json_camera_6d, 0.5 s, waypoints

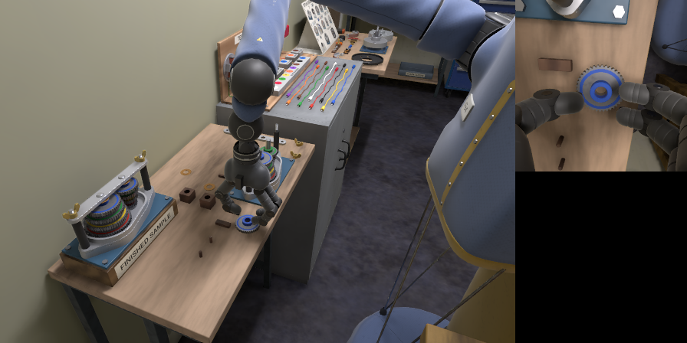R -26 113 912, -1 81 58, 92 23 -31, 35, tips 0 -30 158, 15 28 160, -15 28 160. Base. Camera 656, 0 -81 -58
{"arm": {"position": [-0.026, 0.113, 0.912], "rotation": [0.386, -0.538, 0.750, 0.923, 0.229, -0.310], "gripper": 0.035, "thumb": [0.000, -0.030, 0.158], "index": [0.015, 0.028, 0.160], "middle": [-0.015, 0.028, 0.160]}, "base": [0.000, 0.000, 0.000]}

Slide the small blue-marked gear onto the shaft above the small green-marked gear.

{"arm": {"position": [-0.024, 0.127, 0.923], "rotation": [0.380, -0.534, 0.755, 0.925, 0.223, -0.308], "gripper": 0.026, "thumb": [0.000, -0.024, 0.159], "index": [0.015, 0.023, 0.160], "middle": [-0.015, 0.023, 0.160]}, "base": [0.000, 0.000, 0.000]}
